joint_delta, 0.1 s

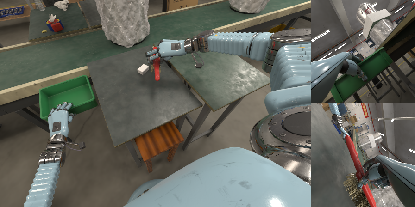R joints 52 74 -64 68 -11 43 52, 627 -303 870, 51 5 -86, 30 92 23, 32, tips 18 66 127, 26 115 128, 6 114 128, -10 65 57, -22 62 50. L joints 14 22 -15 75 5 7 20, 629 178 721, 56 -17 -81, -79 17 -58, 0, tips 17 -79 124, 24 -98 128, 6 -95 126, -11 -93 122, -27 -96 105. Torso joints 353. Camera 123 -34 1299, 51 -27 -82, -46 -89 0

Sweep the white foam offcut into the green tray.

R495488505484502513486485t501515497i498485497m500486495r500500500l501500500 L499498502499498506497499t500491497i499509496m500501499r500500500l501502499
